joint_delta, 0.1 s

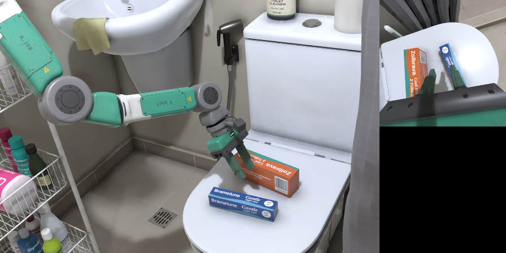R joints 11 27 -82 71 -1 -67 -104, 443 281 548, 48 -3 -88, -7 -100 -1, 35. Torso joints 257. Camera 892 -513 1290, -51 67 -54, 83 54 -13

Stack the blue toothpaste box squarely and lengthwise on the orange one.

R500500500500500500500529
